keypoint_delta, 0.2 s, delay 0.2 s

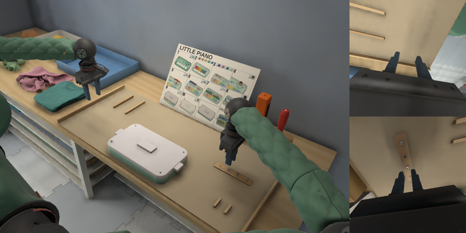R 207 732 742, 0 100 0, -62 0 -78, 19. L -345 673 1070, 0 100 0, -63 0 -78, 43. Camera 802, 1 59 81, 100 -1 0

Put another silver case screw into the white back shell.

R500519500 L500500500
